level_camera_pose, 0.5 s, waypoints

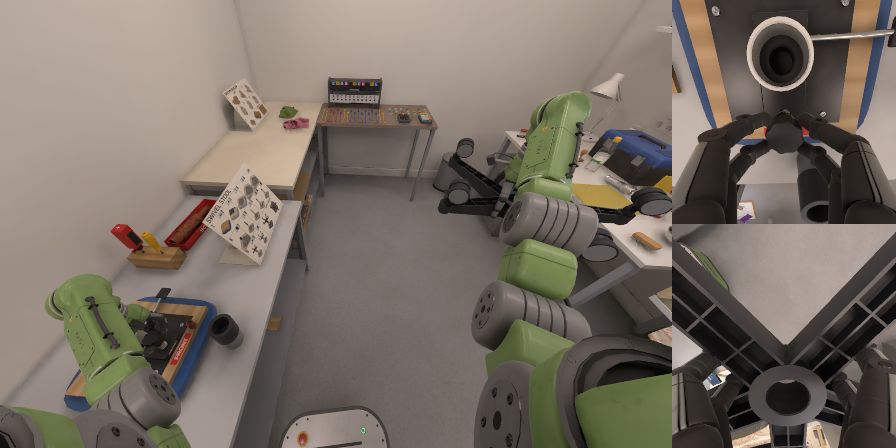R 491 436 517, 0 100 0, 43 0 90, 118, tips 17 -64 145, 18 70 144, -18 45 146, -18 -40 146. L -535 692 216, 0 100 -1, 16 1 99, 30, tips 18 23 147, 18 -23 146, -18 -23 146, -18 22 147. Base. Camera 1541, 0 71 70, 100 0 0
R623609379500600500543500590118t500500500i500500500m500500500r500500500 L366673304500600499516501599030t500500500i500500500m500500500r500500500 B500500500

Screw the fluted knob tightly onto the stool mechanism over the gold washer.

R623608379501600500543500590103t502561493i497421490m498428458r498568461 L366673304500600499516501599008t500489495i500520494m500519494r500481493
